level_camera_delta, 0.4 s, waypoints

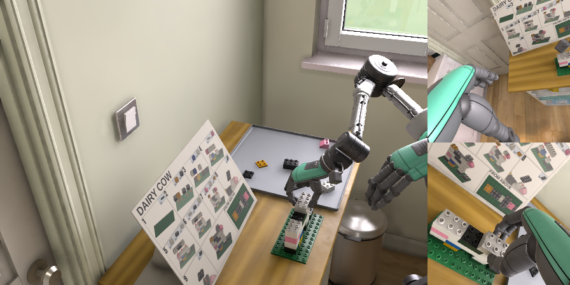R 204 809 938, -1 100 1, -92 -2 40, 26, tips 14 25 124, 23 66 124, 7 65 124, -10 43 56, -22 42 51. L 332 563 662, 0 100 0, 100 0 2, 96, tips 15 12 123, 21 -106 124, 4 -106 125, -13 -107 122, -28 -104 102. Base. Camera 909, -2 54 84, 100 5 0

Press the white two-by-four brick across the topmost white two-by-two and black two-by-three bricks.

R500499500500500498503t500499500i500501500m500501500r500500500l500500500 L497500501500500500500 B500500500
